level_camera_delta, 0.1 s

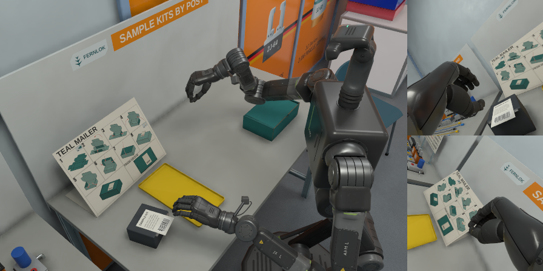R -53 782 1095, -36 93 -4, -92 -37 -11, 0, tips 15 44 124, 21 53 125, 4 50 125, -12 50 122, -28 53 109. L -86 939 694, -77 57 28, 53 82 -19, 31, tips 15 -24 124, 21 -70 125, 4 -70 126, -13 -71 122, -27 -73 109. Base. Camera 1125, -1 66 75, 100 2 0

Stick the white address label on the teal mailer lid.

R500500500500500500500t500504499i500497499m500499500r500500500l500500500 L501532494504501512499t500500500i500500500r500500500l500500500 B500500500
